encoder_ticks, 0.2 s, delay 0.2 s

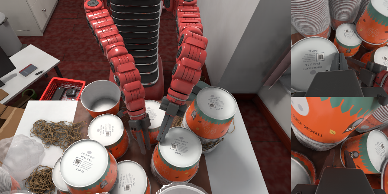R joints 7 30 -16 -1 -6 -14 -29, 857 54 654, 63 22 -75, 69 -61 40, 24. L joints 28 32 -17 3 18 -23 -12, 868 101 783, 59 -32 -74, -36 -93 11, 1. Torso joints 386. Camera 1151 30 1407, -59 3 -81, 2 100 2
2130,2385,1868,2037,1982,1883,1715,24,2365,2409,1853,2087,2252,1791,1909,1,386

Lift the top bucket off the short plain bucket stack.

2034,2383,1926,2040,2002,1882,1685,24,2365,2409,1852,2086,2251,1791,1909,1,386
